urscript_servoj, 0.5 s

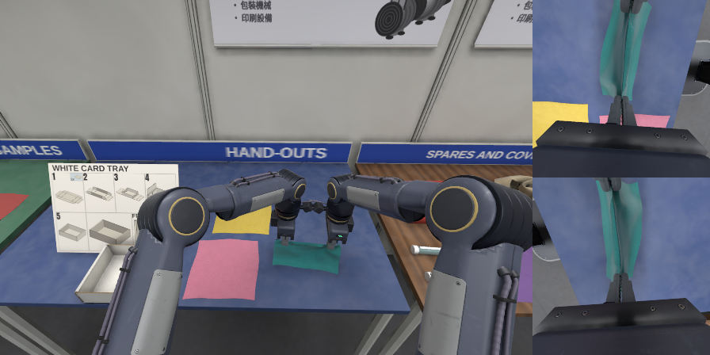R joints -3 42 1 83 -24 59 -67, 541 -198 887, -1 0 -100, 99 -11 -1, 2. L joints -20 64 18 60 -35 72 -51, 555 -59 886, 0 0 -100, -99 10 0, 2. Torso joints 483. Base. Camera 61 -1 1511, 80 0 -61, 0 -100 0
servoj([-0.0507, 0.7320, 0.0170, 1.4545, -0.4210, 1.0231, -1.1659]) # right
rq_move(250) # right
servoj([-0.3525, 1.1200, 0.3105, 1.0495, -0.6127, 1.2517, -0.8838]) # left
rq_move(250) # left
set_torso([0.483])
set_base([0.000, 0.000, 0.0000])

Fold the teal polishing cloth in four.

servoj([-0.0560, 0.7330, 0.0260, 1.3746, -0.4106, 1.1004, -1.1876]) # right
rq_move(255) # right
servoj([-0.3657, 1.1304, 0.3153, 0.9551, -0.6031, 1.3262, -0.9201]) # left
rq_move(255) # left
